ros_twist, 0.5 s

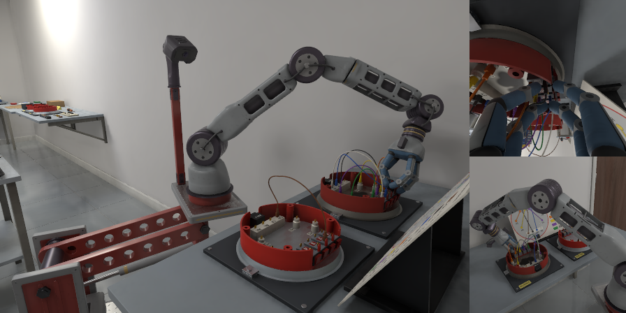R 762 -403 75, -53 -14 -84, 24 -97 1, 17, tips 19 -17 143, 18 16 149, -18 8 147, -18 -8 147. Base. Camera 23 -1037 414, 34 90 -27, 93 -36 -2

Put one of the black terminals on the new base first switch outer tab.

twist: {linear: {x: 0.000, y: 0.000, z: 0.000}, angular: {x: 0.00, y: 0.00, z: 0.00}}
gripper: {position: 0.039}
thumb: {thumb_x: -0.002, thumb_y: -0.005, thumb_z: 0.008}
index: {index_x: 0.000, index_y: 0.000, index_z: 0.000}
middle: {middle_x: 0.000, middle_y: 0.000, middle_z: 0.000}
ring: {ring_x: 0.000, ring_y: 0.000, ring_z: 0.000}
cmd_vel: {linear: {x: 0.000, y: 0.000}, angular: {z: 0.002}}
